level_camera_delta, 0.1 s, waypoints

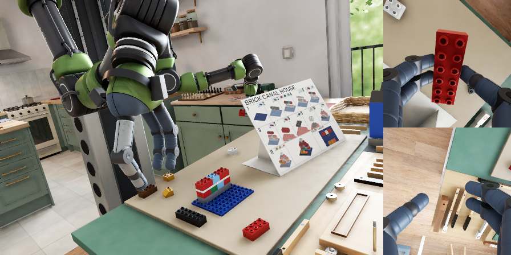R -84 151 375, 0 100 0, 41 0 91, 45, tips 0 -32 145, 12 30 146, -12 31 146. L 218 297 1246, -13 98 16, 24 -12 96, 25, tips 0 21 144, 12 -21 147, -12 -21 146. Base. Camera 467, -4 25 97, 99 17 0

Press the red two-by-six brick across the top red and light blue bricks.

R500500500500499500499t500500499m500500500 L459468423504507507486t500476489i500522491m500519493 B500500500
